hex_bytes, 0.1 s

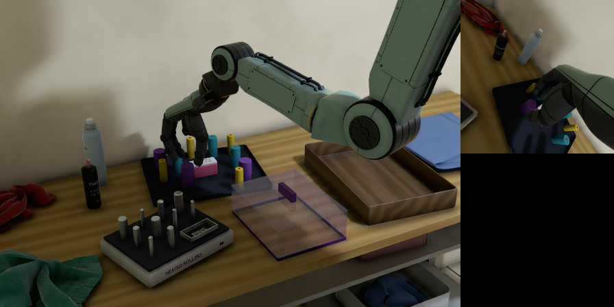R -114 611 1247, 1 100 0, -79 0 61, 41, tips 20 26 148, 31 86 150, 8 86 150, -13 48 80. Base. Camera 691, -1 44 90, 100 3 0

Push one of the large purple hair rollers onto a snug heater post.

8057FE7FF8058067F4A47800800800800800800800800800800800800800800800
